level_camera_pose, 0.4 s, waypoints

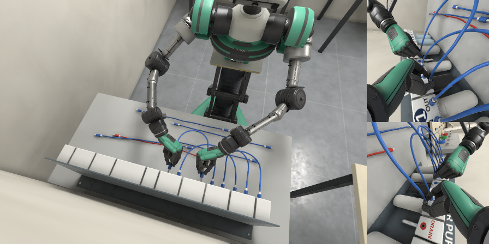R -72 817 222, -19 71 -68, 96 -1 -27, 3, tips 17 35 124, 16 59 126, 7 46 63, -11 43 56, -22 42 51. L 60 817 186, -19 71 -68, 96 0 -27, 2, tips 18 -36 124, 16 -59 126, 7 -45 63, -10 -43 56, -22 -42 51. Base. Camera 1022, -2 89 45, 100 2 0
R482704305481571432596499473003t500500500i500500500m500500500r500500500l500500500 L515704297481571432596500473002t500500500i500500500m500500500r500500500l500500500 B500500500

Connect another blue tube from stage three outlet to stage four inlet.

R482704304482566427597499476000t501514495i502487495m500500501l501500500 L515704295478568430596500471000t501486495i502515495m500500501l501501501
